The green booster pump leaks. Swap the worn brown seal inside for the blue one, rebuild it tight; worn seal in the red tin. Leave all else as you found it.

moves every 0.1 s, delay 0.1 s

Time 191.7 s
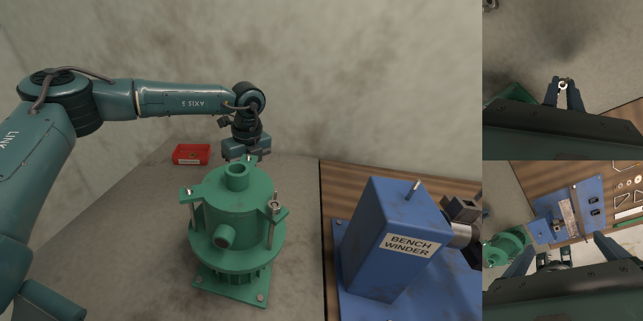C534 R583515303500600500593500464110e601485235 L505590357500600501588499547016e434530330 E521534

L500449488e499475493
L500450485e499478493
L500452481e499479492
L500453477e499478491
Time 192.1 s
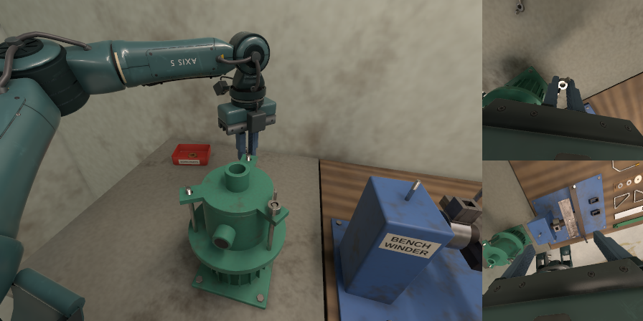C534 R583515303500600500593500464110e601485235 L505569352500600501588500547016e433520327 E521534

L500457472e499479491
L500461468e497480490
L500466465
L500473464
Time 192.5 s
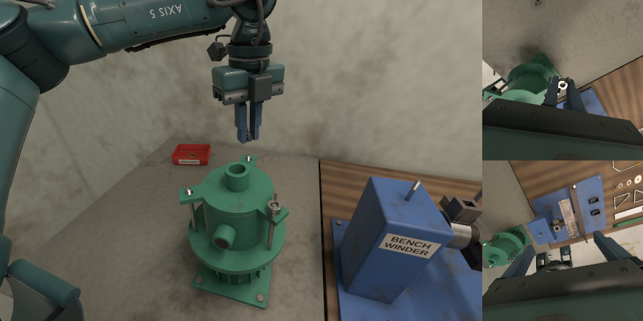C534 R583515303500600500593500464110e601485235 L505550339500600501588499547016e432511323 E521534

L500486471
L500498481
L500502491499500500500
hold
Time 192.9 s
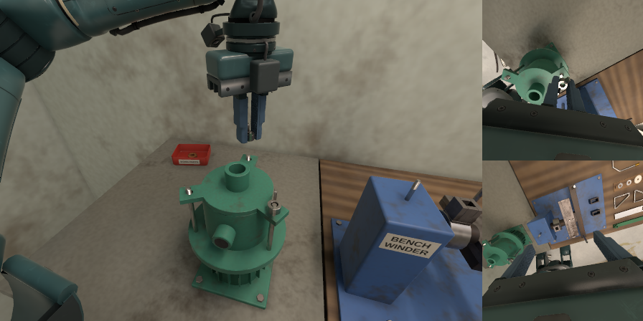C534 R583515303500600500593500464110e601485235 L505545329500600501588500547016e431507320 E521534

hold
hold
L500511500
L500521500
L500519500
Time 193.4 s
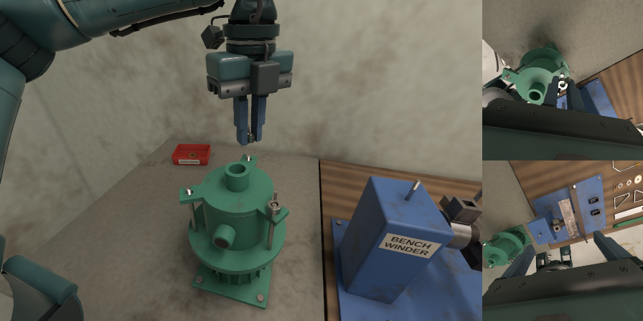C534 R583515303500600500593500464110e601485235 L505547328500600500588500547016e431508321 E521534

L500511500
L500506500
L500504500
hold
